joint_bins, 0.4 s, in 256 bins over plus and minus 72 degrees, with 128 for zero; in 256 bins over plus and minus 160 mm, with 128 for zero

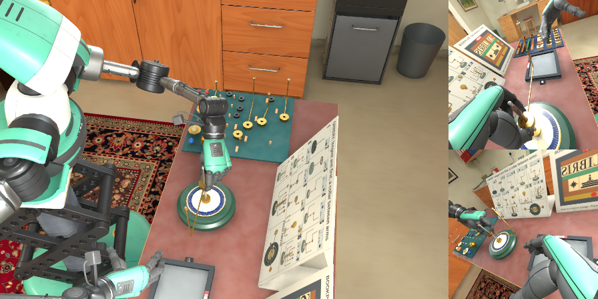R joints 107 133 -107 127 -45 59 -172, 296 -336 923, -8 88 -48, 96 -5 -27, 96, tips 15 -12 123, 21 106 124, 4 106 125, -13 107 122, -28 104 102. L joints 70 15 -58 87 81 -76 -13, 470 -98 873, -24 -6 -97, -23 97 0, 14, tips 15 -26 124, 16 -67 125, 6 -45 62, -10 -43 56, -22 -42 51. Torso joints 190. Base. Camera 493 -870 1869, 3 67 -74, 100 -7 -2

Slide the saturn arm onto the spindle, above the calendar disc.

128 128 128 128 128 128 128 255 128 128 128 128 128 128 128 128 128 128 128 128 128 128 128 128 119 126 107 138 119 92 1 128 128 128 128 128 128 128 128 128 128 128 128 128 128 128 128 128 128 128
